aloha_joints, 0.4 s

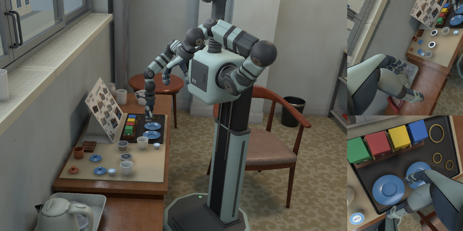R joints 95 111 41 110 48 9 5, 173 -431 741, 12 68 -72, -14 -70 -69, 77, tips 12 -5 105, 20 84 106, 5 84 105, -8 34 55. L joints 157 52 74 126 67 -42 -51, 333 157 1201, -12 13 -98, -64 75 18, 70, tips 13 2 105, 17 -81 105, 3 -81 105, -11 -81 102. Torso joints 754. Base. Camera 1013 1326 1678, -45 -79 -42, -88 48 4
[2.747, 0.916, 1.285, 2.203, 1.177, -0.733, -0.897, 0.87, 0.013, 0.002, 0.105, 0.017, -0.081, 0.105, 0.003, -0.081, 0.105, -0.011, -0.081, 0.102, 1.666, 1.935, 0.708, 1.923, 0.839, 0.154, 0.086, 0.95, 0.012, -0.005, 0.105, 0.020, 0.084, 0.106, 0.005, 0.084, 0.105, -0.008, 0.034, 0.055, 0.754, 0.000, 0.000, 0.000]

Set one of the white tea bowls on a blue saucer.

[2.748, 0.917, 1.285, 2.204, 1.177, -0.734, -0.897, 0.88, 0.012, 0.003, 0.105, 0.017, -0.081, 0.105, 0.004, -0.081, 0.105, -0.010, -0.081, 0.102, 1.692, 1.670, 0.643, 2.070, 0.842, 0.359, 0.177, 0.95, 0.012, -0.005, 0.105, 0.020, 0.084, 0.106, 0.005, 0.084, 0.105, -0.008, 0.034, 0.055, 0.754, 0.000, 0.000, 0.000]
